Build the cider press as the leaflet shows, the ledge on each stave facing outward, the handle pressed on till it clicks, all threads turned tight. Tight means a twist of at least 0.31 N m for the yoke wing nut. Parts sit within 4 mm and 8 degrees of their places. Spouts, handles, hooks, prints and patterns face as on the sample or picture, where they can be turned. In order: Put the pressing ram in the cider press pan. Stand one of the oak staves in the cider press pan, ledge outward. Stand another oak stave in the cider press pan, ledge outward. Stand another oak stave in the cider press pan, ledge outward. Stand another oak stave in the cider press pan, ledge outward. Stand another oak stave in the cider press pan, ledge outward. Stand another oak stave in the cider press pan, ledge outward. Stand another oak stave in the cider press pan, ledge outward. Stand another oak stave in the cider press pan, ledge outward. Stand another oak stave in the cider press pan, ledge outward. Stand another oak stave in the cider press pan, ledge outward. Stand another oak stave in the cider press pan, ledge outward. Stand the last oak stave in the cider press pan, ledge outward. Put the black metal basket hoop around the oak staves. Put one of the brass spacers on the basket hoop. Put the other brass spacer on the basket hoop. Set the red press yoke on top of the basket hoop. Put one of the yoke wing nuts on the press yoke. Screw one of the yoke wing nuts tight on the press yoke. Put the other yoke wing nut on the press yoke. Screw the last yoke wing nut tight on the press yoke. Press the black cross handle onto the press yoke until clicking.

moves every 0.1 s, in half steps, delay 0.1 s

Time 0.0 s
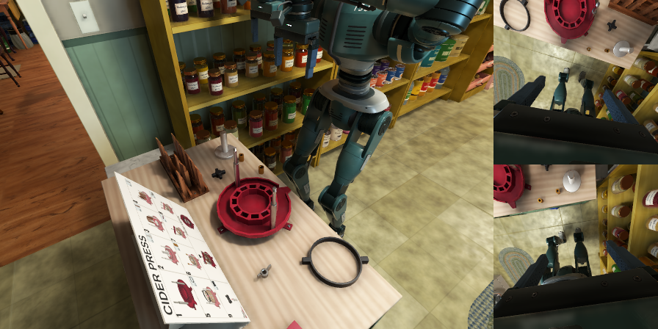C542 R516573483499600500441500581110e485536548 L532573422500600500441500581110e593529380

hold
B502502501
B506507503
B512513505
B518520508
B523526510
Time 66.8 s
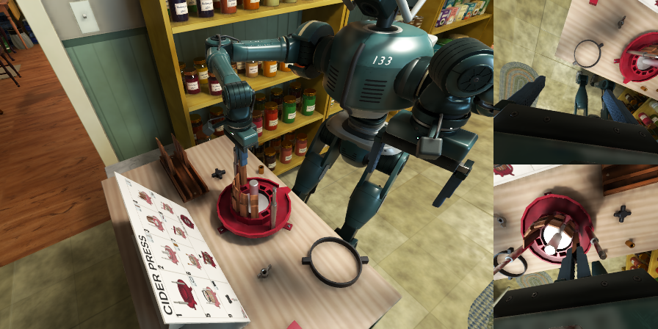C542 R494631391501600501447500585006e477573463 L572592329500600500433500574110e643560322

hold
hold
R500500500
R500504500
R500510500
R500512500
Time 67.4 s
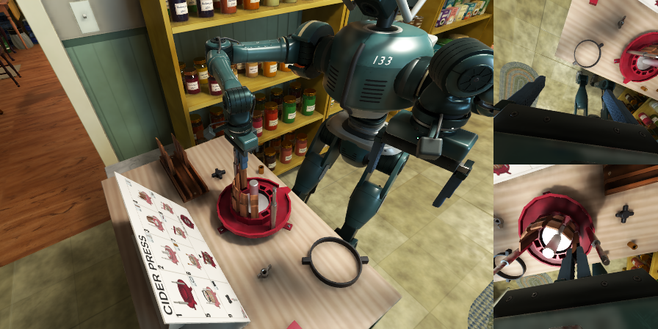C542 R494632391500600500447500585006e477573463 L572592329500600500433500574110e643560322

R500512500
R500512500
R500512500
R500512500
R500510500
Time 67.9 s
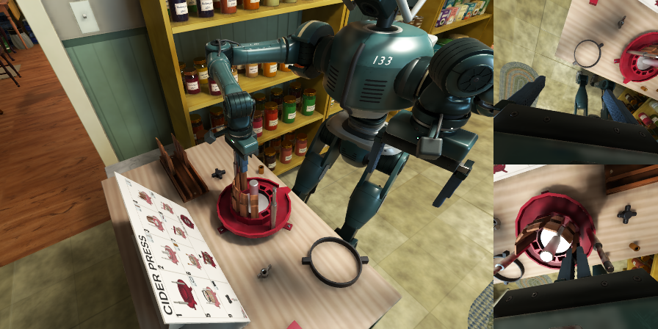C542 R494635391500600501447500585006e477575463 L572592329500600500433500574110e643560322

R500510500
R500512500
R500512500
R500512500
R500512500
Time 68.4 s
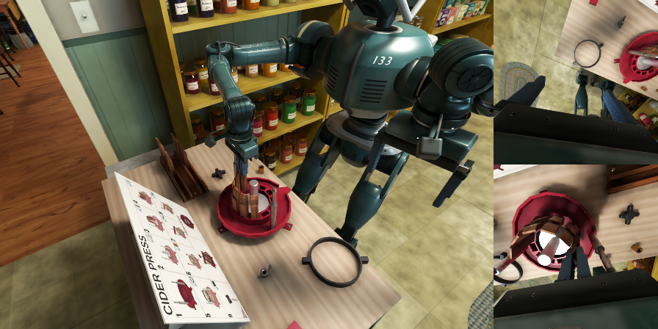C542 R494638391500600500447500585006e477576463 L572592329500600500433500574110e643560322

R500512500
R500510500
R500510500
hold
hold
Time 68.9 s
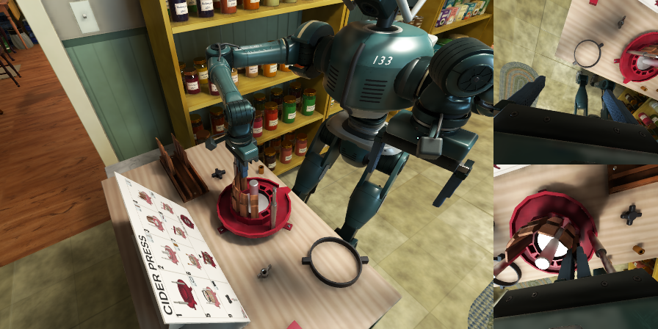C542 R494641391500600501447500585006e477578463 L572592329500600500433500574110e643560322

R500500500
hold
hold
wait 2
R500500500500500500519
hold
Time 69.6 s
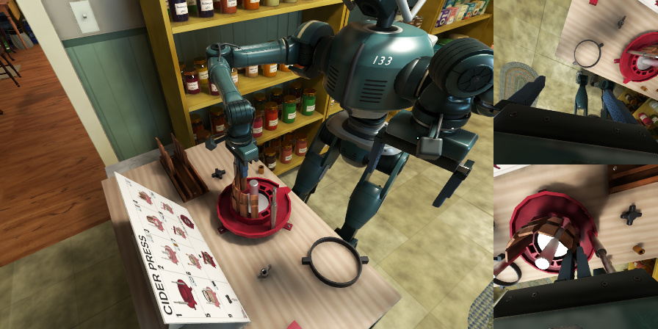C542 R494641391500600501447500585007e477578463 L572592329500600500433500574110e643560322

hold
hold
hold
hold
R500492500
R500476500
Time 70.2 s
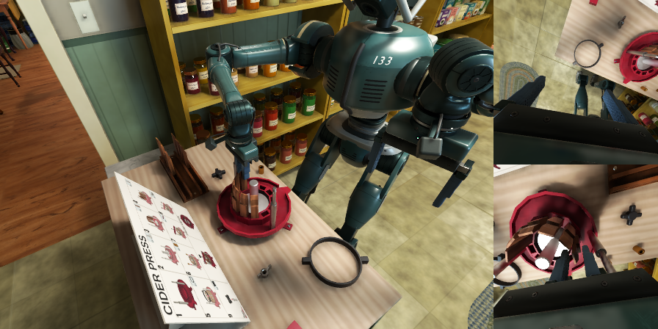C542 R494641391500600501447500585025e477578463 L572592329500600500433500574110e643560322

R500448500
R498418499
R497402501500502500500
R495404502500504500500
R484426507500510500500
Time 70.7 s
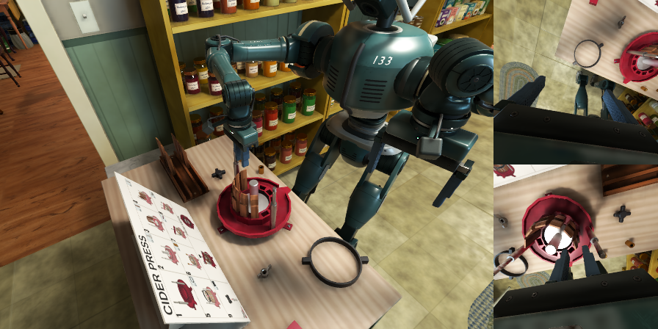C542 R494622391500600500448500585025e477569464 L572592329500600500433500574110e643560322

R468456516500520500500
R446488527500534500500
R427514537500548500500
R410534546502558501500
R400542551502564501500e494514556
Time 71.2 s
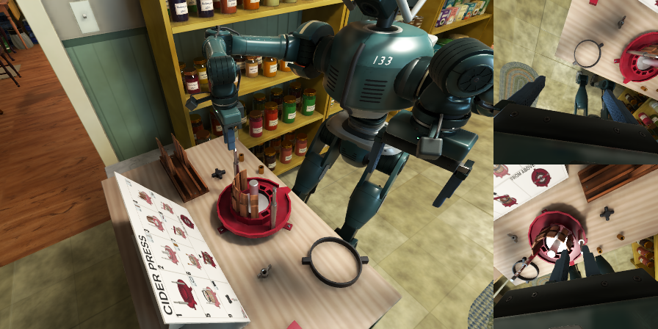C542 R481616397500600500475500597025e476568473 L572592329500600500433500574110e643560322

R397542552500566500500
R393542552500568500500
R394544553502568501500
R396544554501566503500
R394542553499566502500
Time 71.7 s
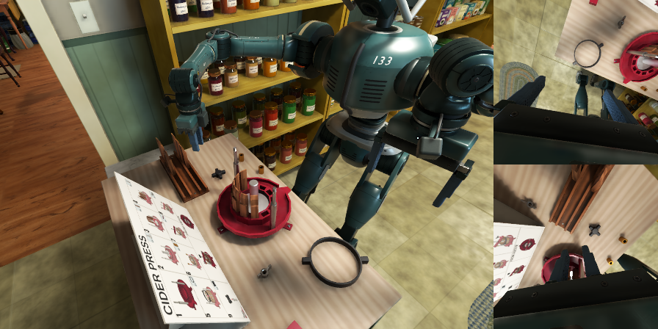C542 R457627410501600500529499596025e475572482 L572592329500600500433500574110e643560322

R394542553499566502500
R404540549501562503500
R416534542501556503500
R434526532500542500500
R453518522500530500500
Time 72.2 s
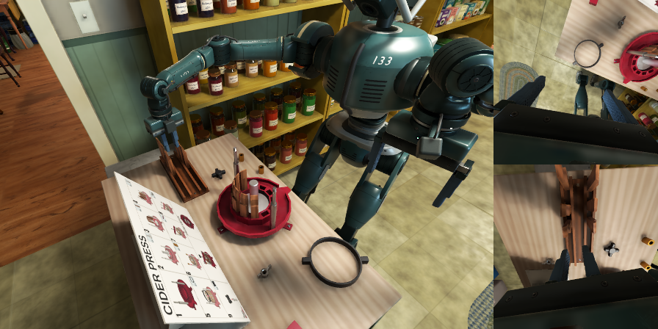C542 R429638424500600500579500561025e475578482 L572592329500600500433500574110e643560322

R473512512501518503500
R489504503
hold
hold
R501516498
